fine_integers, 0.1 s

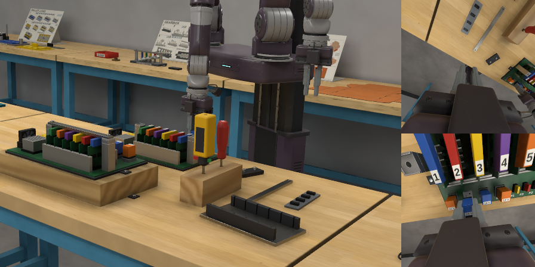R 266 80 932, 1 0 -100, 34 -94 0, 21. L 155 476 1135, 0 0 -100, 67 -75 0, 16. Base. Camera 1321 1681 1415, -54 -81 -24, -83 55 4
26603,8050,93218,30928,5490,128,2075,15497,47583,113459,-29334,-11197,-88,1586,0,0,0

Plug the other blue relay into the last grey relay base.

26549,7972,92151,30978,5461,149,0,15506,47555,113466,-29346,-11202,-75,1586,7,-2,5
